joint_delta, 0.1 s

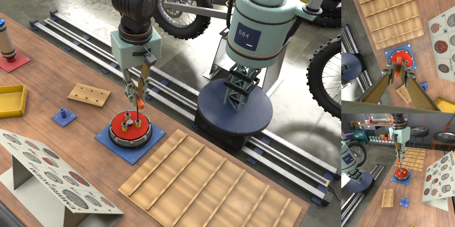R joints 1 46 84 0 50 114, 916 -22 212, 0 0 -100, 90 -43 0, 16. Torso joints 167. Base. Camera 1454 472 960, -55 -37 -75, -61 79 6

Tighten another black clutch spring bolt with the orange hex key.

R500500500501500536485 B500500500
